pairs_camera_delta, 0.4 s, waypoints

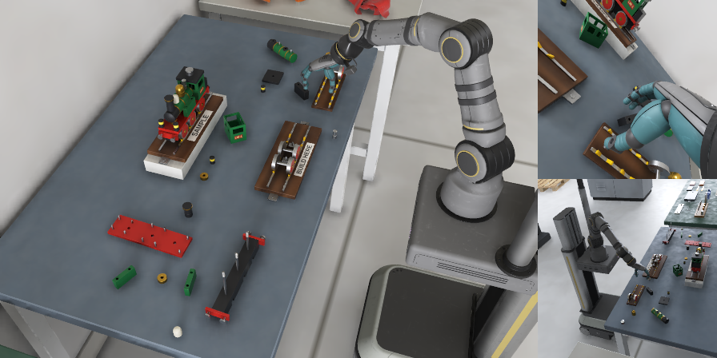R 143 -265 1566, 1 68 74, -95 -23 22, 60, tips 13 3 104, 20 75 105, 5 76 105. Base. Camera 1061, -1 -68 -74

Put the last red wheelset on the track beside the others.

position x=+61 y=-101 z=+99 rotation rx=+0.2 ry=+0.1 rz=+0.1 thumb thumb_x=+0 thumb_y=+0 thumb_z=+0 index index_x=+0 index_y=+0 index_z=+0 middle middle_x=+0 middle_y=-1 middle_z=+0 | base forward=+0 left=+0 turn_left=+0.0
